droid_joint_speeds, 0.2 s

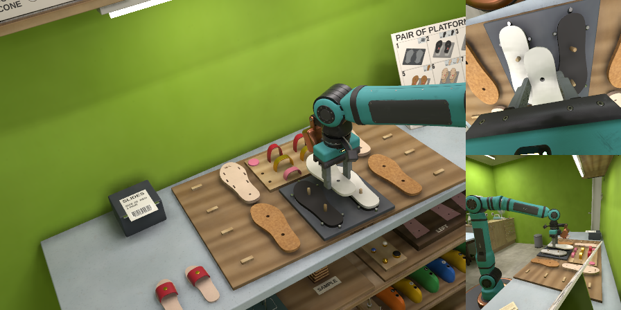R joints -3 -4 110 0 74 21, 607 30 901, 0 -1 -100, 30 95 -1, 51. Camera 15 870 1746, 62 -53 -58, -71 -69 -13

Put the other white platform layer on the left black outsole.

[-0.34, -0.01, 0.02, -0.01, -0.02, 0.33, 0.62]
